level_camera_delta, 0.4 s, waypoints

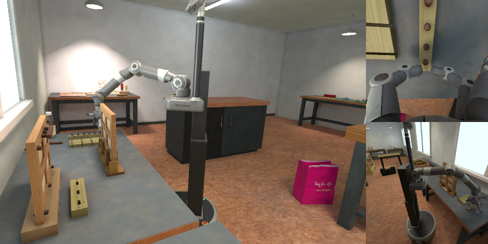R -689 499 1768, -3 100 4, -47 -5 88, 17, tips 0 -21 158, 30 125 157, 0 19 160, -30 125 157. Base. Camera 567, 1 22 97, 100 -5 0

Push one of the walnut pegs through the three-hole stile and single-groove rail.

R500515499500500500495t500504500i500500500m500496500r500500500 B500500500
